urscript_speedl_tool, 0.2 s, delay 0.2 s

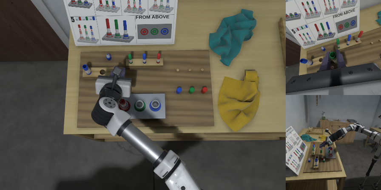R -103 853 285, 9 65 75, 99 -1 -11, 19. Base. Camera 1001, -2 97 23, 100 2 0

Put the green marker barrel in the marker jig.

speedl(in_tool([-0.087, 0.140, -0.115, -0.19, -0.02, 0.14]), a=5)
rq_move(255)
set_base([0.000, 0.000, 0.00])
